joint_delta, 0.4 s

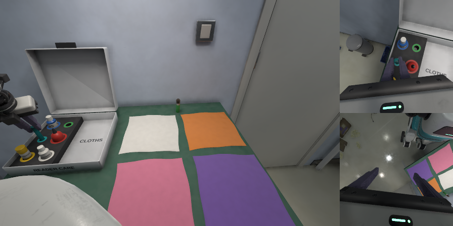R joints -10 146 44 79 146 -114 31, 345 -274 472, 0 0 -100, 0 100 0, 128. L joints 113 133 -95 104 -119 84 37, 159 750 100, 17 42 -89, 92 -38 0, 17. Torso joints 310. Base. Head 38 36. Camera 139 54 495, 64 50 -59, 61 -79 0

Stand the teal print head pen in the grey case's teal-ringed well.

R500498499504500502501500 L518509469499483483500497 T501 B500500500 E499500
